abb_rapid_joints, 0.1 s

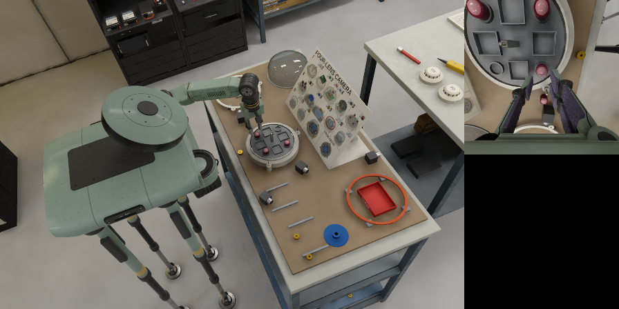R joints -100 106 61 125 60 103 58, 507 183 100, 1 0 -100, -100 -1 -1, 31. Torso joints 596. Base. Camera 236 -816 1312, 9 60 -80, 93 -33 -14
MoveAbsJ [-100.3,105.7,61.5,124.9,60.3,102.6,57.6], vmax, fine, tool0;
g_MoveTo 31.4;
Set_torso [596.3];
Set_base [0.0,0.0,0.0];

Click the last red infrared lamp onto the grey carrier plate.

MoveAbsJ [-104.6,106.5,63.5,120.9,61.8,102.5,66.2], vmax, fine, tool0;
g_MoveTo 36.6;
Set_base [0.0,0.1,0.0];
